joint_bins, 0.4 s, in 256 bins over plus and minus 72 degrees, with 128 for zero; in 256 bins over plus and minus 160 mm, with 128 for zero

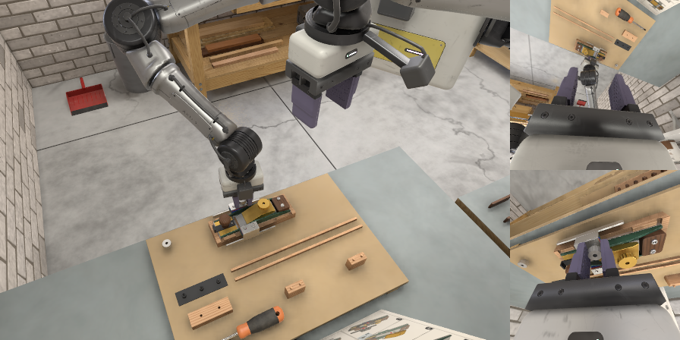R joints 80 40 -122 118 62 -61 -138, 375 -179 87, 0 0 -100, -72 70 0, 20. L joints 118 17 -95 101 117 -88 -29, 439 -1 502, 0 0 -100, 93 -36 0, 52. Torso joints 464. Base. Camera 807 115 808, -56 -33 -76, -52 86 0

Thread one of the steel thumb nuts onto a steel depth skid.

115 133 145 128 125 117 212 28 128 128 128 128 128 128 128 141 128 128 128 128
